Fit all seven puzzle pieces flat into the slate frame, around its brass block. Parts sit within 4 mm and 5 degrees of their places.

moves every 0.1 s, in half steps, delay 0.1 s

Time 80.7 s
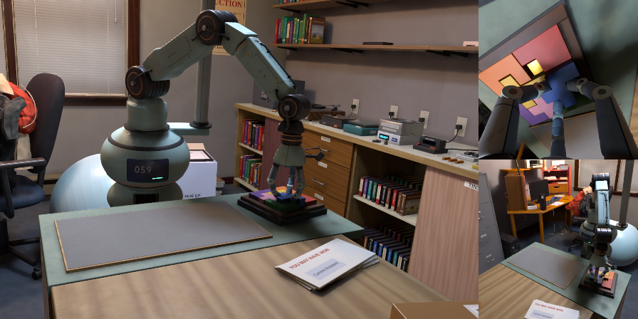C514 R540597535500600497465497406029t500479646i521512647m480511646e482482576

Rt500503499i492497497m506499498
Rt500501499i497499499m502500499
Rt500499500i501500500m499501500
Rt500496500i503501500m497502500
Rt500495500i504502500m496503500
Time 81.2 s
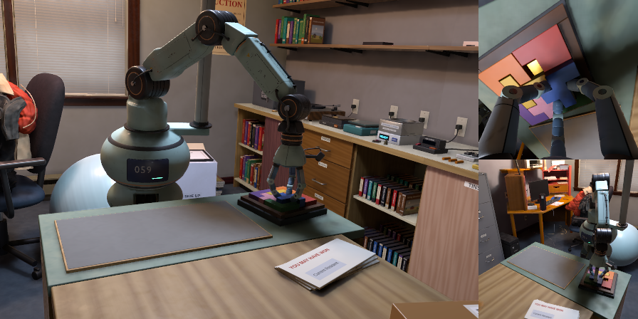C514 R540597535500600497465497406031t500478646i521513647m480511646e482482576

Rt500495500m496502500
hold
Rt500498500
hold
hold
R500486500t500493501i505503500m495503501
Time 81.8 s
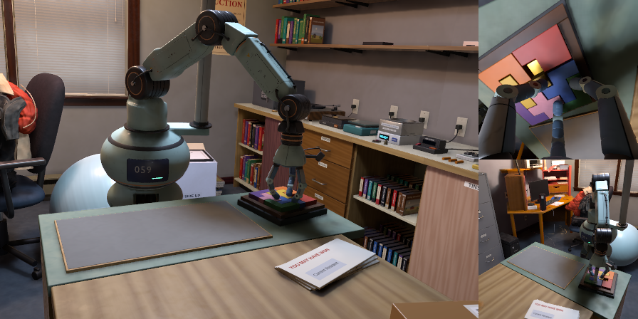C514 R540597535500600497465497406040t500473646i525514647m475514646e482482576

R500468500t500481501i516509500m484510501
R497448503496500495500t500470501i525515500m475515501
R492436507491500488500
R485436510486500480500m487508499
R482440514484500474500i505503499
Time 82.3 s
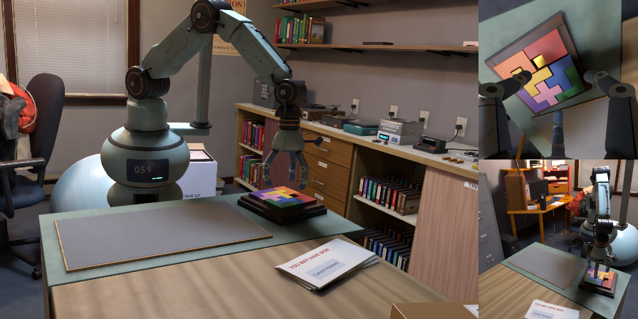C514 R539585536506600493465495406095t500444647i548528647m453527648e478474580

R479448517481500473500
R475454518481500473500
R474460521484500474500
R472464522486500480500
R475472518491500487500
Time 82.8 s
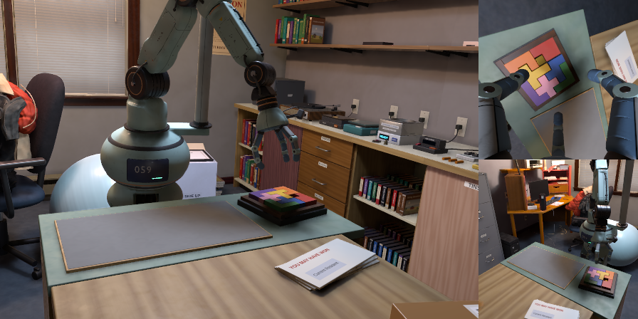C514 R533571541531592476463488408101t500441647i551530647m450529647e462455589

R482480515495500493500
R490490508
hold
hold
hold
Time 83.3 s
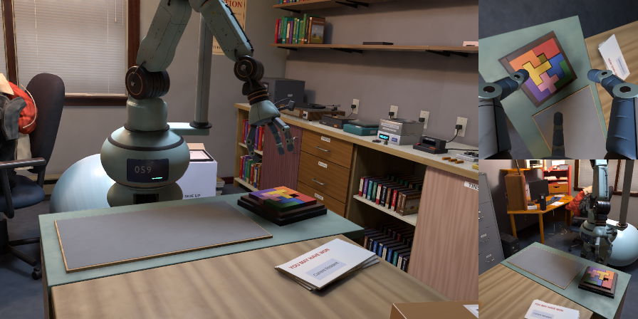C514 R530568543535590473462487408101t500441647i551530647m449529647e456449594

hold
hold
hold
hold
hold
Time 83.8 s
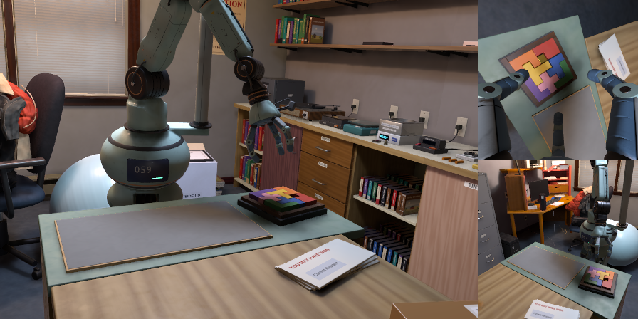C514 R530568543535590473462487408101t500441647i551530647m449529647e456450594

hold
hold
hold
hold
hold
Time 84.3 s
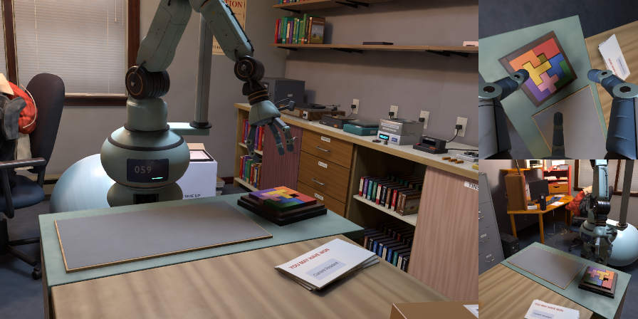C514 R530568543535590473462487408101t500441647i551530647m449529647e456450594

done
